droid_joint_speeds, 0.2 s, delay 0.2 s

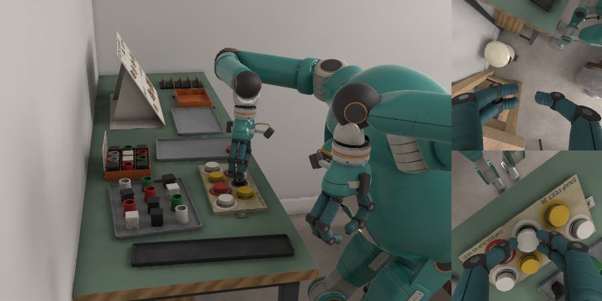R joints 101 64 -63 133 91 -86 34, 377 -95 49, 8 13 -99, 51 85 15, 29, tips 0 -23 145, 12 23 146, -12 23 146. L joints 94 127 -56 124 -61 93 -133, 322 427 169, 0 0 -100, -93 -36 0, 22, tips 0 20 129, 12 -19 131, -12 -19 131. Torso joints 399. Base. Camera 665 1119 651, -18 -90 -40, -98 19 2

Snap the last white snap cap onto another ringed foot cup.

[0.11, -0.19, -0.08, -0.17, 0.06, -0.17, 0.03, 0.89, 0.000, 0.000, 0.000, 0.000, 0.000, 0.000, 0.000, 0.000, 0.000, 0.00, 0.00, 0.00, 0.00, 0.00, 0.00, 0.00, 0.82, 0.000, 0.000, 0.000, 0.000, 0.000, 0.000, 0.000, 0.000, 0.000, 0.000, 0.000, 0.000, 0.00]
